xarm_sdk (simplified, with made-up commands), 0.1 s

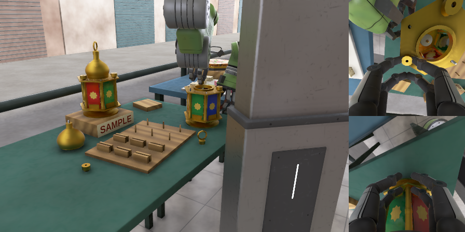R 393 -18 42, -13 35 -93, -93 -36 0, 17, tips 19 -17 147, 18 17 147, -18 16 147, -18 -17 147. L 430 71 162, 6 10 -99, -83 57 0, 16, tips 19 16 146, 18 -16 146, -18 -5 142, -18 6 141. Base. Camera -697 400 422, 92 -19 -34, -20 -98 0
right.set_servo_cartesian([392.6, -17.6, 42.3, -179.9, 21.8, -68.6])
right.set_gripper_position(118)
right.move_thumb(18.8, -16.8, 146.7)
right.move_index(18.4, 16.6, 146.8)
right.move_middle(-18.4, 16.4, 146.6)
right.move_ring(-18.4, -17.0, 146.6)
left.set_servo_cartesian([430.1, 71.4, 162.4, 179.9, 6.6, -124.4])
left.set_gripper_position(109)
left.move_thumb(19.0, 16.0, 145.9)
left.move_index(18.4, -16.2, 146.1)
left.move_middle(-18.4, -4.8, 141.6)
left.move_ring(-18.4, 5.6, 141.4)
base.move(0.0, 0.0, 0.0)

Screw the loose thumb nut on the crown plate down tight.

right.set_servo_cartesian([391.1, -18.4, 35.6, -179.9, 21.3, -68.6])
right.move_thumb(18.8, -17.0, 146.8)
right.move_index(18.4, 16.7, 147.0)
right.move_middle(-18.4, 22.2, 149.4)
right.move_ring(-18.4, -16.7, 146.7)
left.set_servo_cartesian([435.9, 65.3, 161.9, 180.2, 6.7, -151.0])
left.set_gripper_position(7)
left.move_thumb(18.5, -3.6, 137.4)
left.move_index(18.4, 12.9, 132.1)
left.move_middle(-18.4, 10.4, 134.3)
left.move_ring(-18.4, -8.9, 134.5)
base.move(0.0, -0.1, 0.0)
